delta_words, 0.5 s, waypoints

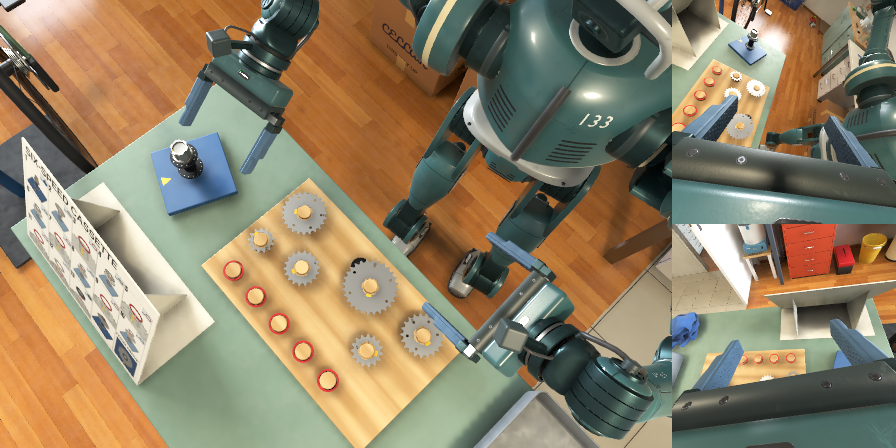R -160 664 353, -52 57 -63, -77 -1 64, 110. L 174 635 147, -49 53 70, 66 -30 69, 110. Base. Camera 1084, 2 95 32, 100 -2 0

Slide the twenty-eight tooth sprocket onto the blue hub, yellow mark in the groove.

R left 85 down 147 away 90 tipaway 12 ccw 12 tipright 7 L right 0
